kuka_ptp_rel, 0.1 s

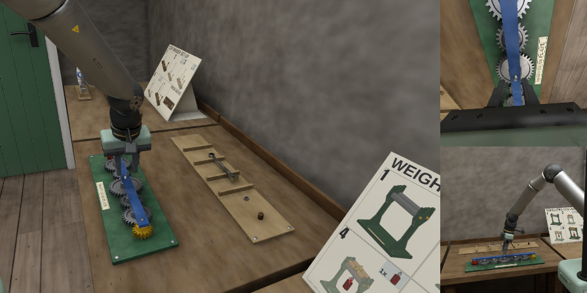R joints -58 36 -11 103 30 33 -65, 377 450 80, 0 26 -97, -100 -1 0, 31. Torso joints 504. Base. Camera 267 -260 496, 43 79 -44, 89 -44 7

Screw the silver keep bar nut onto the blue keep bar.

PTP_REL {A1 1.71, A2 0.57, A3 -0.44, A4 -1.91, A5 -1.84, A6 2.05, A7 -0.34}
